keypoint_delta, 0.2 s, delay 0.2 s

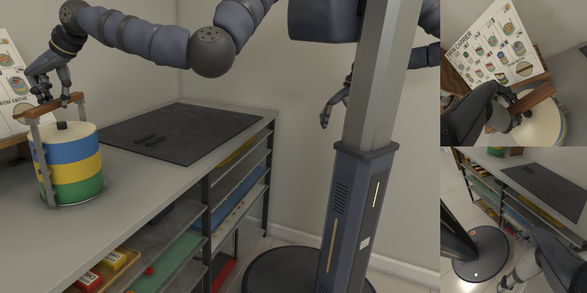R 458 374 1129, 15 92 -36, -97 21 12, 96, tips 15 -12 123, 21 106 124, 4 106 125, -13 107 122, -28 104 102. L -404 200 757, 0 100 0, 99 0 -16, 22, tips 15 -28 124, 24 -64 126, 7 -64 125, -10 -43 56, -22 -42 51. Base. Camera 1253, 0 39 92, 100 0 0

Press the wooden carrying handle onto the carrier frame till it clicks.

Rt500500500i500500500m500500500r500500500l500500500 L500503501485499503514499498t503479493i498511496m499511496r500500500l501500500 B500500500
